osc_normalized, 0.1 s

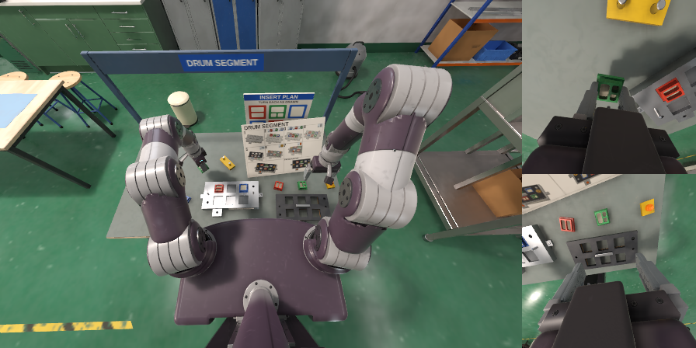R 352 -250 231, 0 0 -100, 0 -100 0, 94. L 508 306 84, 1 1 -100, -78 -62 -1, 40. Base. Camera 9 0 884, 48 -1 -88, -2 -100 0

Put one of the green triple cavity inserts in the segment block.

[0.000, 0.000, 0.000, 0.000, 0.000, 0.000, -1.00, -0.094, -0.133, 0.002, -0.005, 0.000, -0.145, 0.37, 0.000, 0.000, 0.000]
